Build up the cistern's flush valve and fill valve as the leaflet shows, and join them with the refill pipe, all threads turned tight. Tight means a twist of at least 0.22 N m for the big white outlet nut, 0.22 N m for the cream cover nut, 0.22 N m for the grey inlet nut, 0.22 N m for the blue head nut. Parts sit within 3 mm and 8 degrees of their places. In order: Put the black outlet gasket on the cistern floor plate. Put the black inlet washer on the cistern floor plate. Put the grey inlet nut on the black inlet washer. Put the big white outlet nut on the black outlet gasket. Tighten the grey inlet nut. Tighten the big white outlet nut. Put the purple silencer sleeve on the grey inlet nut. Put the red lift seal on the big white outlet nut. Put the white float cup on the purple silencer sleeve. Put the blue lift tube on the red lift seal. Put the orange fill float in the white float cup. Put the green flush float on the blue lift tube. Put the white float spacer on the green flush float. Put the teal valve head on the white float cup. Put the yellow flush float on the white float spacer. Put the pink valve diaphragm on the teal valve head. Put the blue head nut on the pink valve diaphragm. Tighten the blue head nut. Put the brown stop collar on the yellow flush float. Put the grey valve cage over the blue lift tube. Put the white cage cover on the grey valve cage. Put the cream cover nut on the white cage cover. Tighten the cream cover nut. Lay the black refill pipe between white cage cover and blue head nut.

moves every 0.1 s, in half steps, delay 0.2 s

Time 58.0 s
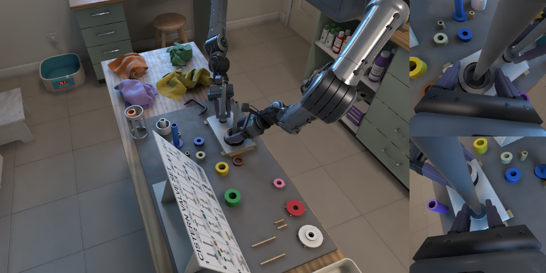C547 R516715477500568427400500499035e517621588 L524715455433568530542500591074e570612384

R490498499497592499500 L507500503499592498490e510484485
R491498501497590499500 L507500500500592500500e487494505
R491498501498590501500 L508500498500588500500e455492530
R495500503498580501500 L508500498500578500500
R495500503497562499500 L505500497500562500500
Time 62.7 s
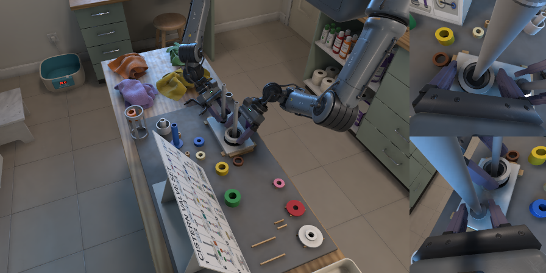C547 R518715478557568454437500423047e501610559 L524714453434568468457500590088e588642405

hold
hold
hold
R499500498500506500500 L500500500500506500492
R499500498500524500500 L498500501500524500500
R498500497500546500500 L498500504500546500500
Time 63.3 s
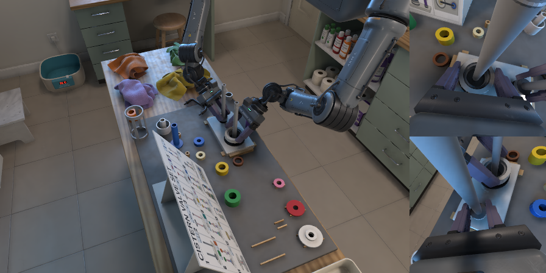C547 R518715478557568454437500423035e501610559 L524714453434568468457501590073e588642405

R497502495500568500500 L496500505500570500500
R494500494500586500500 L495500508500586500500e517424392
R492500495499592498500e561538590 L498500508500592500500e497416409
R493500497499592498500e560540562 L500500507500592500500
R492500498499592498500 L501500506500592500500
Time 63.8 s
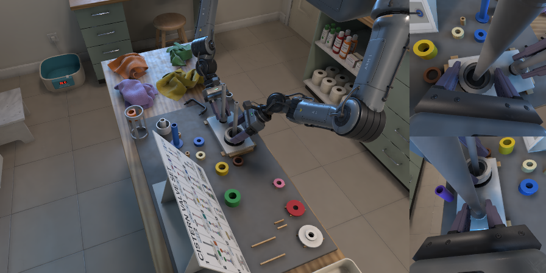C547 R517715477526569432407500464035e510617581 L524715454427568505507500600073e595631384

R492500498499592498500 L503500505500592500500
R490500499500592500500 L505500504500592500500e433440494
R491500501498592501500 L505500501500592500500
R492500502497592499500 L507500500500592500500
R493500504497586499500 L506500499500586500500
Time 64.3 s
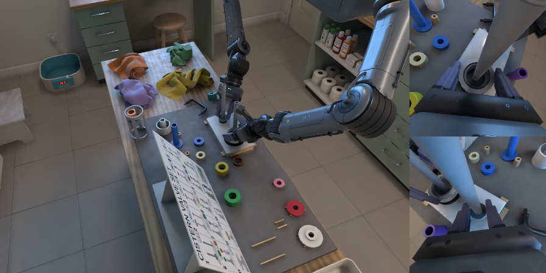C547 R515715478463569437414499550035e528632589 L525715456459568560582500557073e584611373

R495500503499570498500 L502502496500570500500
R498500504499554498500 L502500496499552503500
R498500501498530501500 L500500496499528503500
L497500495
hold
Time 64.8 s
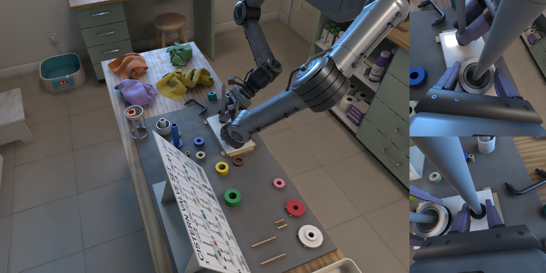C547 R514715479431569478469500595035e544649566 L527715457509568573599499488073e562603385

hold
R500500500500500500512 L497500495498500501514
hold
hold
hold
hold
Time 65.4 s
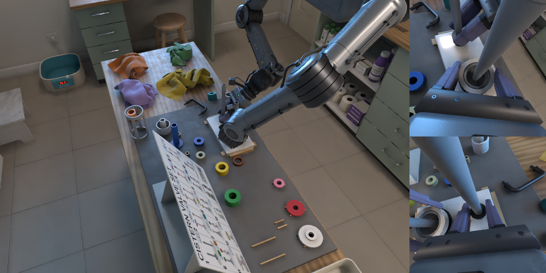C547 R514715479430568481473500596035e545650564 L527715457513568572599499483073e561603387

hold
R498500497500480500500 L498502501501480502500
R499500494500444500500 L495500503501446502500
R501498495500420500500 L495500503500420500500
R507498496499408498500e425418604 L491500501500408500500e598534446
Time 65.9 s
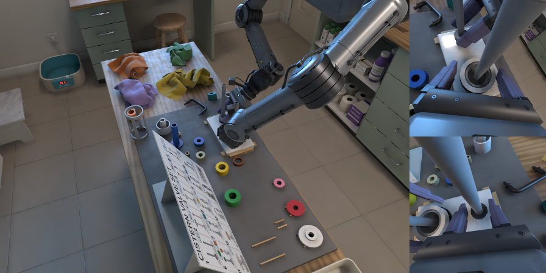C547 R514715478431568476467500594047e544649567 L526715456507568573599500490087e563603385

R509500492499404498500e421412575 L491500496500406500500
R510502497499404498500 L490498495501406502500
R512502500501404497500 L493498492501404502500
R511500503501404497500 L496500493500404500500
R509500504501402497500 L493498492500404500500
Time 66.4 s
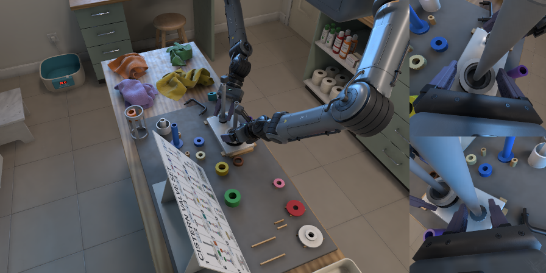C547 R515715477470568433408499539047e525629589 L524715456451568554574500567087e587613373

R508500502501402497500 L496498493499404503500e514584573
R508498502501404497500 L499500491499406503500e493586597
R508498505502408499500 L502502492498408501500e469578619
R503498505502420499500 L506502494499420498500e438550619
R499496503500454500500 L505500501500454500500e449520575
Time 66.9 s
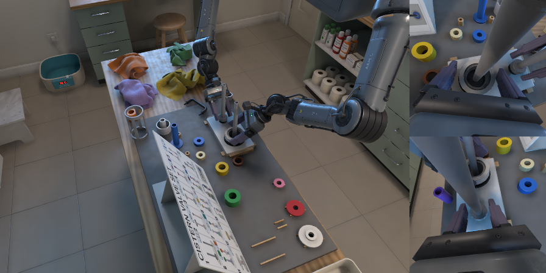C547 R518716477536568436413500451047e507615576 L523714453427568495493500600087e595635388

R499498498500486500500
hold
hold
hold
hold
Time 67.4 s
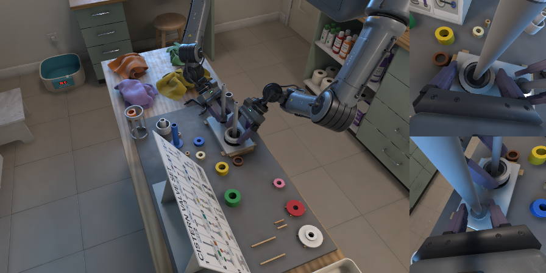C547 R518715478557568453436500423047e502611559 L524715453434568469457500590087e586641404

R500500500
hold
hold
R499498498500500500479 L500500500500500500479
hold
R500500500
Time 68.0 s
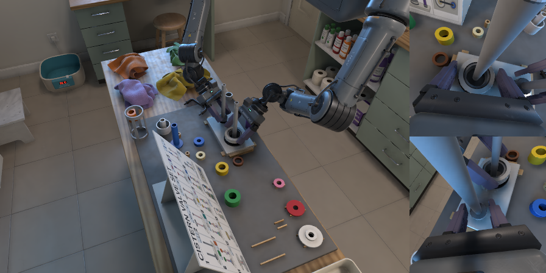C547 R518715478556568453436500423047e502611559 L524715453434568468457500590087e586641404

hold
hold
hold
hold
R499502498500514500500 L497500499500514500500
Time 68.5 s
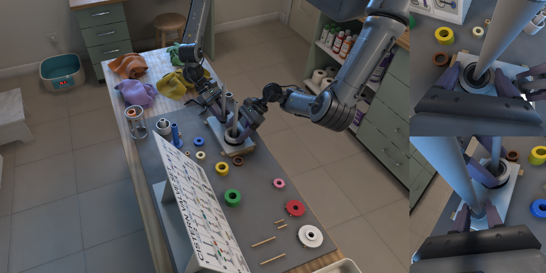C547 R518715478557568454436500423035e501611559 L524715453434568468457500590074e586641404

R498502497500536500500 L497500502500536500500
R497502495500562500500 L495500503500562500500
R494502494500582500500 L494500506500582500500
R492502495500592500500 L495500508498590501500e505420404
R491502496500594500500e561540575 L498500508498594501500e484416423
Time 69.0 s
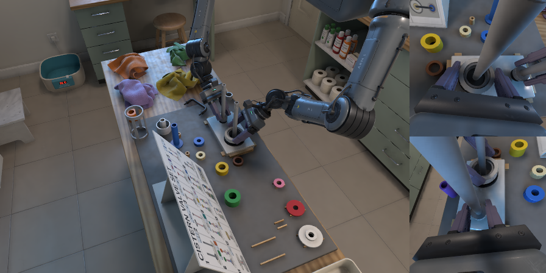C547 R518715477537568437414500449035e505614572 L524715454427568493491500600074e592636392

R492500498500592500500 L501500506498594501500
R490500499499592498500 L503500505498592501500
R490500499497594499500 L505500504498592501490
R490500499497594499500 L505500501498594501500e438452505
R489500502499592498500 L507500500498592501500
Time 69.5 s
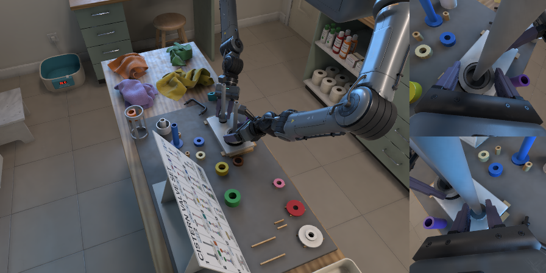C547 R515715477473568432407499536035e523626590 L524715456449568553572499569074e588615373

R490500503499590498500 L506500499498588501500
R493500504497578499500 L503500498498578501500
R497500502497562499500 L503500498498562501500
R498500501497538499500 L501500497499538503500
R500500500497516499500
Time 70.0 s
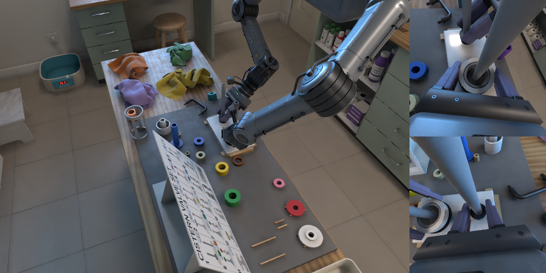C547 R514715479432568472461499592035e541647572 L526715457504568573600499495073e566605382

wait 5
R502502499
hold
hold
R502502499500500500512 L498500497499500503514
hold
hold
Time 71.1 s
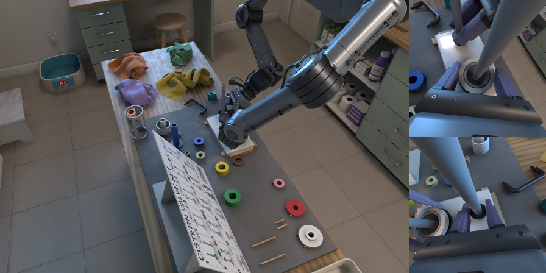C547 R514715479429568480473500596035e546650564 L527715457512568573599499484073e561603387

hold
hold
hold
hold
hold
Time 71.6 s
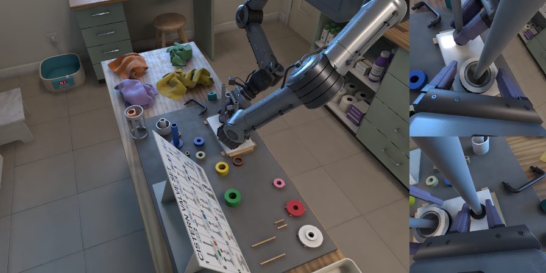C547 R514715479429568480473500596035e546650564 L526715456512568572599500484087e561603386

hold
hold
R499498498500492500500e482490513 L498500501500492500500
R499498494500460500500e451466562 L497500502500460500500
R499500494500428500500 L495500503500428500500
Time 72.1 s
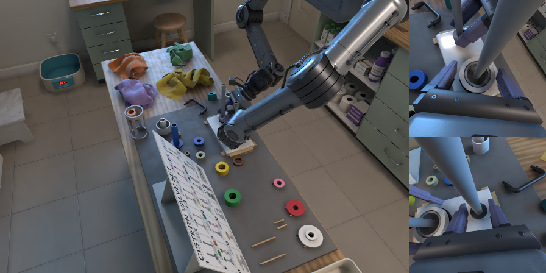C547 R514716479430568479472500596047e546650564 L526715456511568572599500485087e561603386

R505502497500412500500 L494500501500412500500
R511500496499406498500 L492500498500408500500
R509500495501404497500 L491498493500406500500
R509500499501404497500 L491498493501404502500
R510500501501404497500 L493498492501404502500e556564520
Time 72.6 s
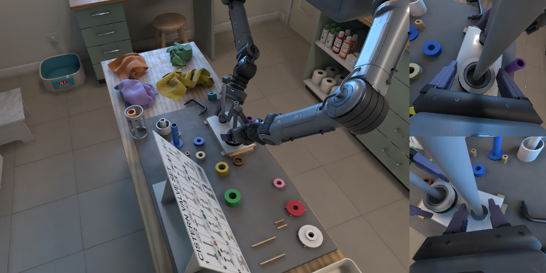C547 R515715477460568438415499553047e530635586 L525715456461569561584500554087e582610374

R511500503501404497500 L496500493500406500500e536572541
R507500500501404497500e428446438 L495500491498406501500e523582566
R507500503501404497500 L498500492499404503500e507588589
R505498504500406500500 L502500492501406502500e485584611
R505498504500412500500 L503502493500412500500
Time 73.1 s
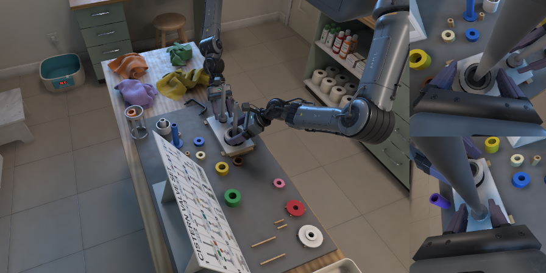C547 R517716477524568431406500466047e511618583 L523715454427568507510500600087e596628381

R501498502502440499500 L505502497499440498500e454538598
R498498501502474499500 L504500502500474500500
R502500499
hold
R499500498500500500479 L498500501498500501479
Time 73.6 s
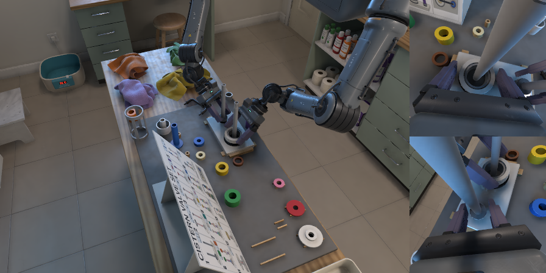C547 R518716478557568454437500423047e501610558 L524715453434568469457499590087e589642404

hold
hold
hold
hold
hold
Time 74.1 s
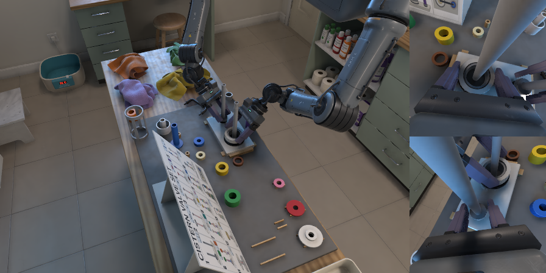C547 R518716478557568454437501423036e501610558 L524715453434568468457500590074e589643405

hold
R501500497498516501500 L500500500500516500500
R498500497498538501500 L498500501500538500500
R499500494500560500500e527522591 L498500504500562500500
R497500495500580500500 L497498507500580500500
R494500494498590501500 L498498508498590501500
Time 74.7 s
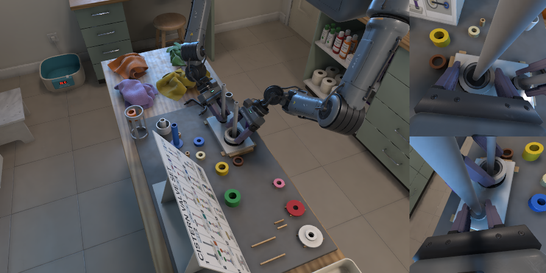C547 R518716478550568447426500432034e503611565 L524715453430568478470500595074e592640398

R493500497498592501500 L500500507498594501500
R493500497499592498500 L503500505498594501500
R492500498499592498500e560554522 L505500504498592501500e453426465
R492498498497592499500 L505500504497592499500
R493498500498594501500 L505500501497594499500
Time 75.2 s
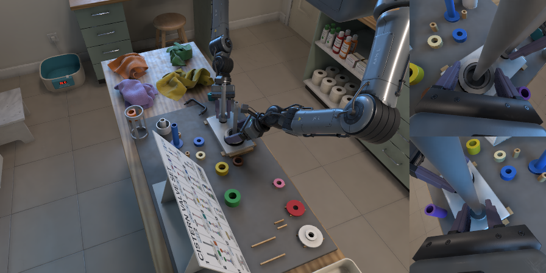C547 R516716477493568427400500510034e518622588 L524715456437568538551500586074e593620375

R492498502497592499500 L505500501498592501500
R492498502497590499500 L504500500499590503500
R495500503499578498500e555562397 L504500500499578503490
R498500501499560498500 L502500499498560501500
R500500500497538499500 L502500499498538501500
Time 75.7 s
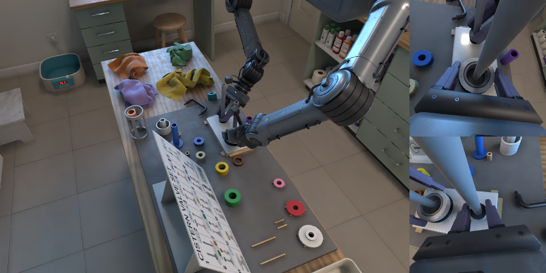C547 R514716478439568460445499583034e537643577 L526715456490568573599499515073e571606378

R502500499497516499500 L499500498
hold
hold
L497500499501502502500
hold
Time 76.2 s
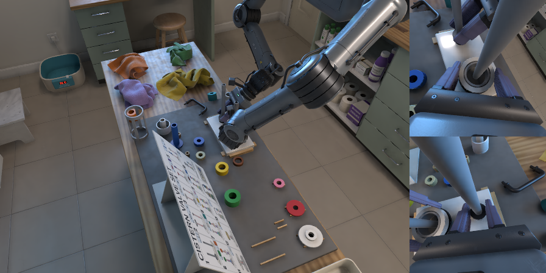C547 R514716479430568481473499596034e543649563 L527715456512568572599499484073e561603387

hold
R501500497497500499513 L497500499498498501514
hold
L497500499501500502500
hold
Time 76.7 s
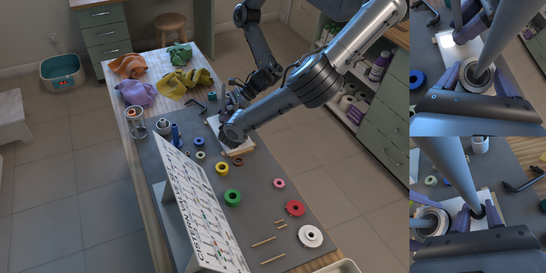C547 R514716479430568481473499596034e543649563 L527715456512568572599499484073e561603387

R500500500500490500500 L501500502500492500500
R500498496501458502500 L499500503500458500500
R500498493500424500500 L496502500500424500500
R507500496499410498500 L496500500500410500500
R508500498499406498500 L490498499500406500500e594538458
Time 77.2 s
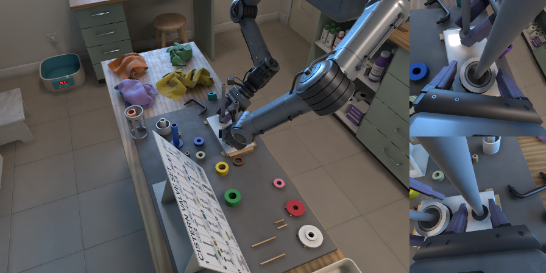C547 R514716478435568466453499588047e540646569 L526715456496568573600500506087e566604383

R509500495499404498500 L490498495500406500500e581544479
R511500498499404498500 L493498492501406502500e572554499
R510500501501404497500 L496500493501404502500
R509502504501402497500 L496502493500404500500
R507500503502402499500 L496500493498404501500
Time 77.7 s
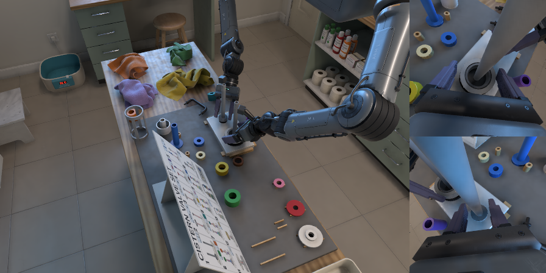C547 R516716477486568428402499518047e522626589 L524715455440568543558500581087e590616373

R505498501502404499500 L498500492498406501500
R507498503499406498500 L502502492500408500500e479582613
R505498504499412498500 L506502494500412500500e450564626
R499498503500444500500 L505500501500444500500e452534592
L502500503498480501500
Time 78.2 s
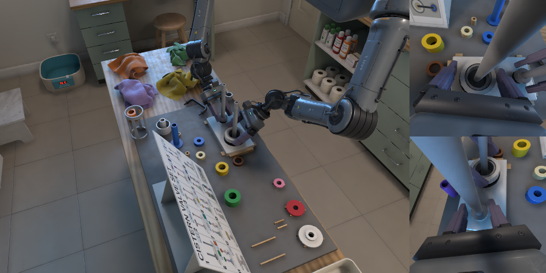C547 R518716478548568444425500434047e505613570 L523715453430568480473500596087e594638393

L502500499
hold
L498500501500500500500
hold
hold
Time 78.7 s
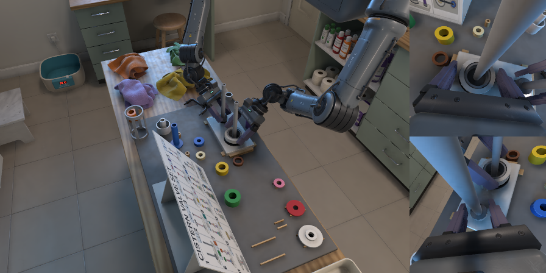C547 R518716478556568453436500423047e501610559 L524715453434568468457500590087e588642405

hold
hold
R500500500500498500479 L500500500500500500479
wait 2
R500500500
hold
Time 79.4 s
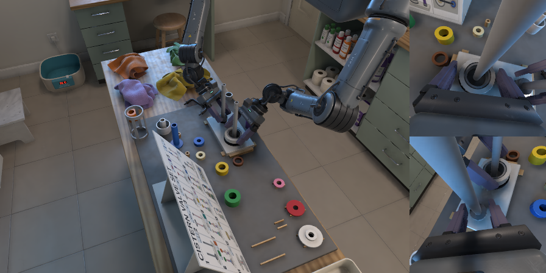C547 R518716478557568454437500422047e501610558 L524715453434568468457500590087e588642405

hold
hold
hold
R499500498500510500500 L499500498500510500500
R498500497500530500500e508506549 L498500501500530500500
R499500494500554500500 L497500502498552501500
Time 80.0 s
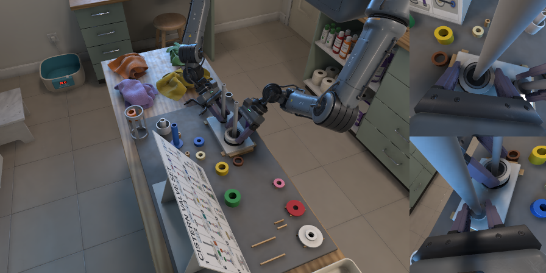C547 R518716478556568453436500423035e501610558 L524715453434568469458500591074e588642405

R496500493500576500500 L496500505498576501500
R494500494500588500500 L497500507498590501500
R492500495499592498500 L500498507497592499500
R492500498499592498500 L503500505497592499490
R492500498499592498500 L505500504497592499500e459422459
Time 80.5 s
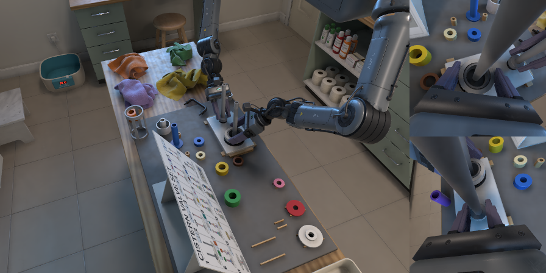C547 R517716477516568429403499478034e510616581 L523715455428568516521499598074e595630383

R493500500499592498500 L507500503497594499500
R493498500499594498500 L507500500498594501500
R492498502499592498500 L506500499498592501500
R492498502498590501500e564578420 L506500499498590501500
R493500504498582501500 L505500497498582501500
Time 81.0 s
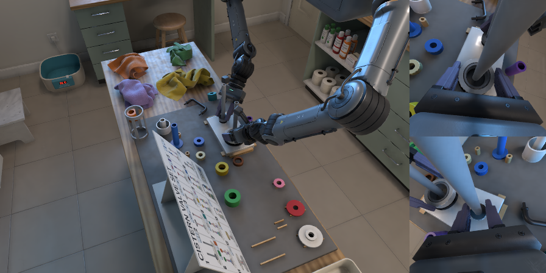C547 R515716477454568443422499562034e529633587 L525716457468568566590499544073e583611374

R498500504499566498500 L504500495499566503500
R499500503499546498500 L501500495499546503500
R501500502497522499500 L497500495499522503500
hold
hold
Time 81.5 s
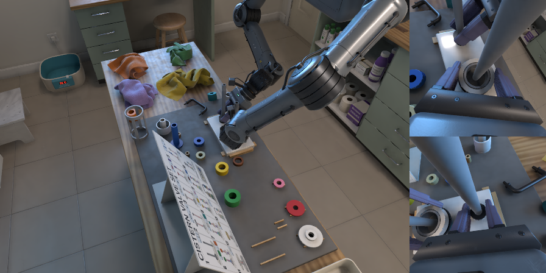C547 R514716479430568480472499596034e543649564 L527716457512568573599499485073e562604386

R500500500500500500513 L497500495499500503514
hold
hold
hold
hold
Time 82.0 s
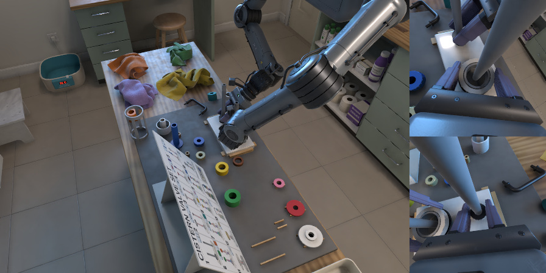C547 R514716479430568480473500596034e544649563 L527716457513568573599499484073e561604387

hold
R502500499500496500500 L498500501500498500500
R500498496500468500500 L497500502500470500500
R499498491500432500500 L495500503500432500500e575518439
R504500495500412500500 L494500501500412500500
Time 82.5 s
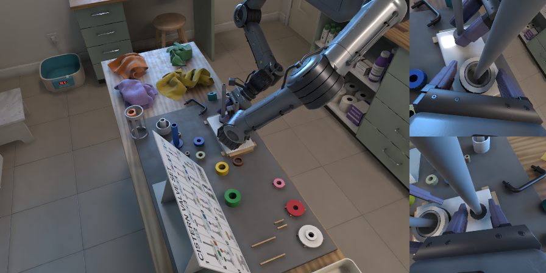C547 R514716478431568477468500595047e544649564 L526716456509568573599500488087e561603387

R509500495499406498500 L492498498500406500500
R509500495499404498500 L492498495500404500500
R511500498501404497500 L492500495501406502500
R512500500501404497500 L493500492499406503500
R508500502501404497500e428438473 L493498492498404501500e540570536
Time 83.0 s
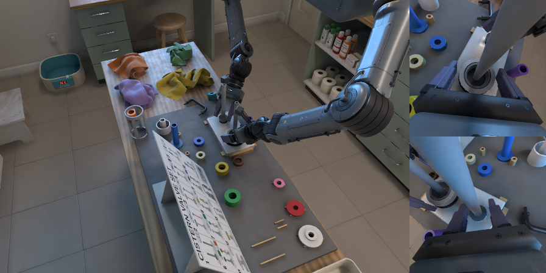C547 R515716477469568433409499541047e527631588 L524716456452568555575500566087e585612373

R508500502501404497500 L496498493500404500500e523580558
R507500503501404497500 L496500493501404502500e510586583
R509500504501404497500 L502502492500406500500e492586607
R506498506500406500500 L505502492498408501500
R500496504500432500500 L505502497500432500500e452544606
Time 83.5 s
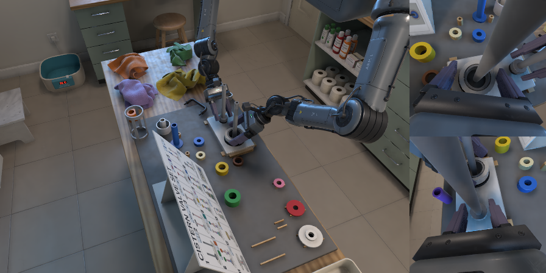C547 R518716477534568435412500453047e509616578 L523715454427568496495500600087e595632385

R497496502502470499500 L505500504500470500500
hold
hold
R502500499500500500479 L499500503500500500479
L498500501
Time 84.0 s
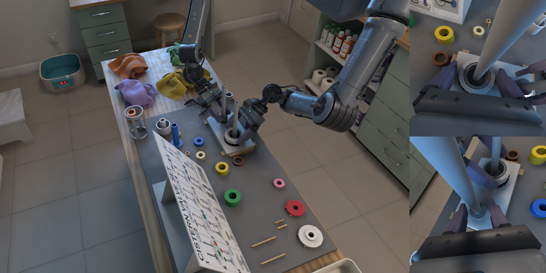C547 R518716478557568454437500423047e501610558 L524716453434568468457500590087e588642405

hold
hold
hold
hold
hold
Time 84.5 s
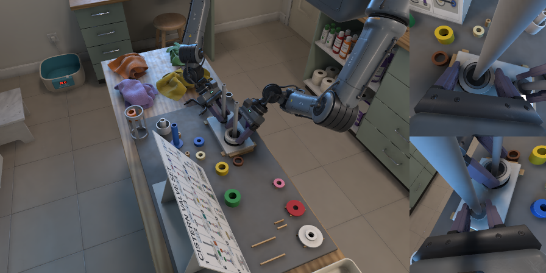C547 R518716478557568454437500423035e501610558 L524716453434568468457500590075e588642405

R499500498500514500500 L498500501500514500500
R498502497500534500500 L498500504500536500500
R497502495500558500500 L496500505498558501500
R494502494500580500500 L495498508498580501500
R492502495500592500500 L496498509500592500500
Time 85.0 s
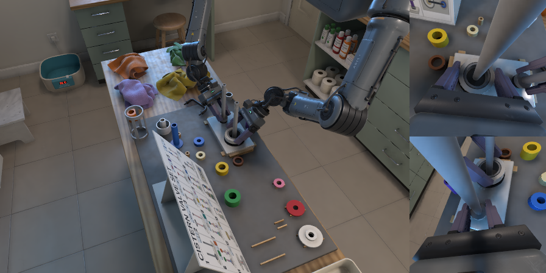C547 R518716478548568444424500435035e502611564 L524716453429568481474500597074e591640399

R492500498500594500500 L498500508500592500500
R490500499499592498500 L501500506498592501500e470420443
R491500501499592498500 L503500505498592501500
R491500501499592498490e562560498 L505500504498592501500
R491500501499592498500e561570470 L504500502498592501500
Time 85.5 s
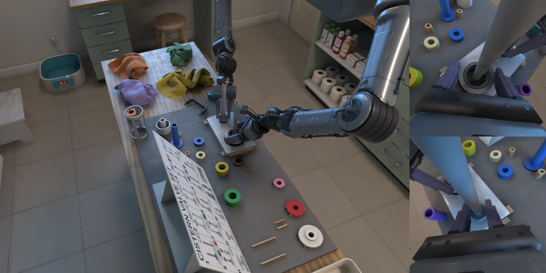C547 R516716477487568428401499517034e519623589 L524716456440568542557500582074e592620375

R492498502499592498500e567578444 L504500500498592501500
R493500504497590499500 L504500500498590501500e417470540
R495500503497580499500 L503500498498580501490
R498500504497564499500 L502500499499562503500
R500500500497540499500 L502500499499540503500
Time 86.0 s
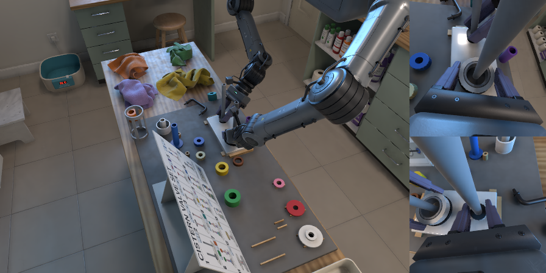C547 R514716478436568464450499586034e537642578 L526716456494568573600499509073e572607378

R502500499499518498500 L499500498499518503500
hold
hold
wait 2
R502500496497498499513 L497500499499500503514
hold
